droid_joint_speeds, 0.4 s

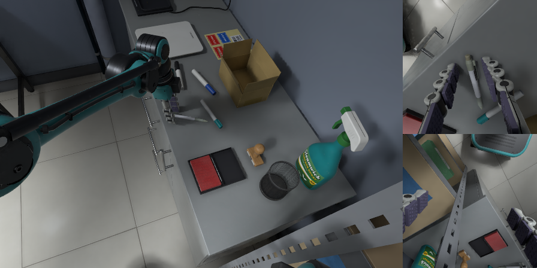R joints 4 0 131 0 90 -4, 379 -205 222, 0 0 -100, 0 100 0, 116. L joints 1 77 116 10 88 -77, 781 150 21, 4 -17 -98, 97 25 0, 38. Torso joints 245. Camera 354 -93 697, 50 16 -85, 41 -91 7

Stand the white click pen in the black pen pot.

[0.00, 0.00, 0.00, 0.00, 0.00, 0.00, 0.00, 0.00, 0.00, 0.00, 0.00, 0.00, 0.00, 0.92, 0.000]
